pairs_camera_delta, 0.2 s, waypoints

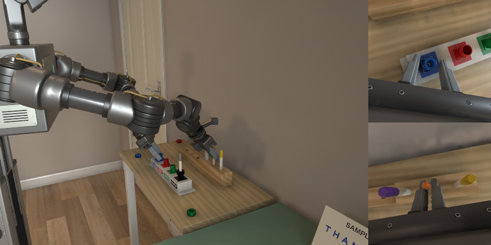R 122 136 1250, 52 69 50, 49 23 -84, 8. L -110 148 1361, 59 78 19, -7 28 -96, 36. Base. Camera 582, -2 -96 -28

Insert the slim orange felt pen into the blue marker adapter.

R: position x=+0 y=+0 z=+0 rotation rx=-0.1 ry=+0.1 rz=+0.0 grip=-2 | L: position x=+0 y=-6 z=-2 rotation rx=+0.0 ry=-0.1 rz=+0.0 | base forward=+0 left=+0 turn_left=+0.0
